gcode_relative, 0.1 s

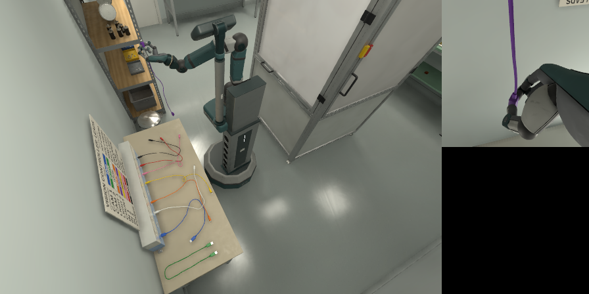R 267 453 678, 65 26 72, -39 92 3, 4, tips 18 32 107, 18 59 109, 7 45 62. Base. Camera -832 661 1283, 45 -29 -84, -54 -84 1

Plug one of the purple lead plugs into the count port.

G91 G1 X0.0 Y0.0 Z0.0 A0.0 B0.0 C0.0 S0.0
M100 (base) 10.2 0.3 3.2
